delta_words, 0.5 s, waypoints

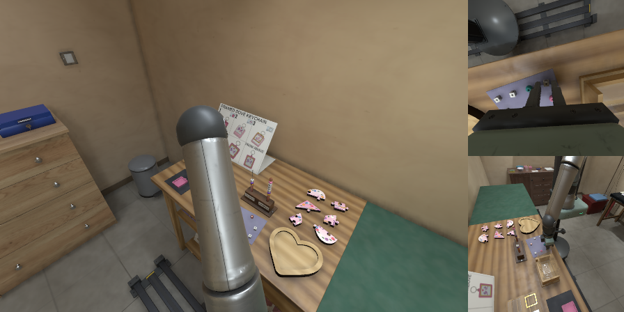R -36 730 532, 0 100 0, -64 0 77, 21. Base. Camera 759, 0 60 80, 100 0 0

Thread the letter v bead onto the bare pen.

R down 13 tipaway 0 close 3 B499500500
